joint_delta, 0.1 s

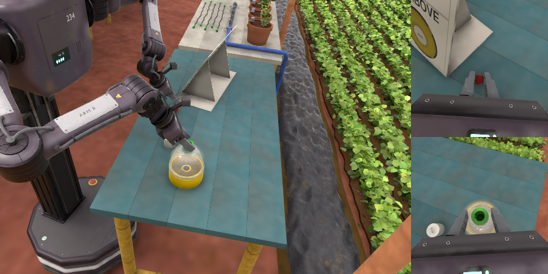R joints 69 34 -76 106 -61 -33 -71, 536 6 166, 49 36 -80, 59 -81 0, 47. L joints 84 83 -127 135 -41 -65 -22, 348 348 57, 48 35 -80, 59 -81 0, 18. Torso joints 750. Base. Camera 763 -652 802, -19 73 -66, 94 33 10

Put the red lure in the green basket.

R503504504508491502508500 L500497513503467504527494 B500500500
